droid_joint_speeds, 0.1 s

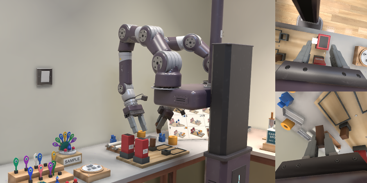R joints -24 48 33 125 7 -54 -41, 341 -87 138, 46 10 -88, -78 52 -35, 22. L joints -5 41 29 112 6 27 0, 240 164 169, -49 0 -87, 0 100 0, 53. Torso joints 854. Base. Camera -815 1225 509, 71 -70 -10, -70 -71 2

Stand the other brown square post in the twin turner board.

[0.08, 0.03, 0.14, 0.12, -1.28, -0.02, -0.10, 1.00, 0.00, 0.00, 0.00, 0.00, 0.00, 0.00, 0.00, 0.44, 0.000, 0.000, 0.000, 0.00]
